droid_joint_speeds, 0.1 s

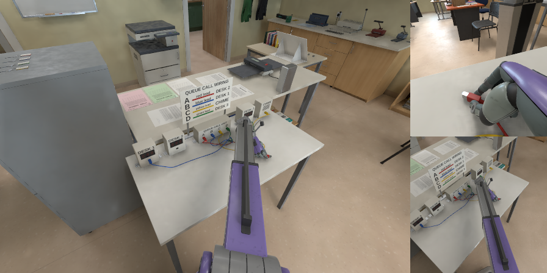R joints 47 77 322 142 110 6, 412 -616 14, -38 -51 -77, -75 65 -6, 0, tips 15 39 120, 16 62 122, 6 33 79, -8 29 71, -16 30 61. Torso joints 681. Base. Camera 23 118 829, 60 -45 -66, -60 -80 0

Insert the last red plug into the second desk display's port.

[0.00, 0.00, 0.000, 0.00, 0.00, 0.00, 0.99, 0.000, 0.010, 0.000, 0.009, -0.010, -0.010, 0.000, -0.001, -0.012, 0.000, -0.003, -0.011, 0.000, 0.000, 0.000, 0.000, 0.000, 0.000, 0.00]
